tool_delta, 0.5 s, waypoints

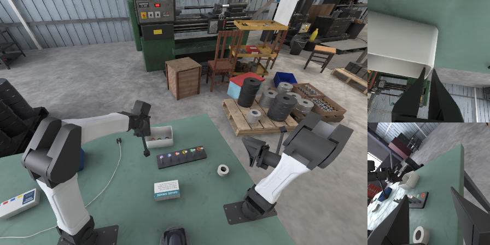R 292 520 437, -73 20 65, 65 53 55, 75. L -200 589 521, -7 76 64, -99 2 -12, 13. Camera 1510, 0 69 73, 100 0 0

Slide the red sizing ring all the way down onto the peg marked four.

R500500500 L486499495499501500501
